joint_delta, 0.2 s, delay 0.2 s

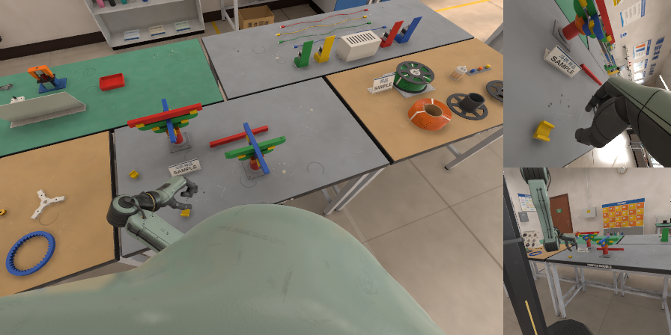R joints -69 7 101 -53 -110 46, 370 294 90, 6 -47 -88, 99 -7 11, 27, tips 19 24 149, 20 88 150, 8 52 90, -13 48 80. Torso joints 726. Base. Head 10 60. Camera 96 12 870, 49 9 -87, 17 -98 0

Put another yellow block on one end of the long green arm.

R440546391511500453501t500500500i500500500m500500500r500500500 B500500500
